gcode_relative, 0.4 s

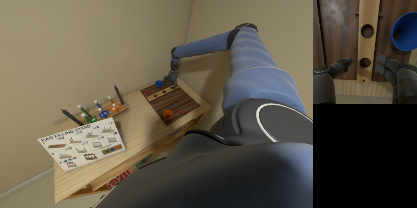R 754 -624 80, 0 1 -100, 100 2 0, 66, tips 0 -45 176, 15 43 178, -15 43 178. Base. Head -31 53. Camera 121 -49 865, 51 -31 -80, -52 -85 0

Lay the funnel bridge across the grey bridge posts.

G91 G1 X-0.4 Y-0.4 Z-10.0 A-0.2 B-0.1 C0.0 S66.3
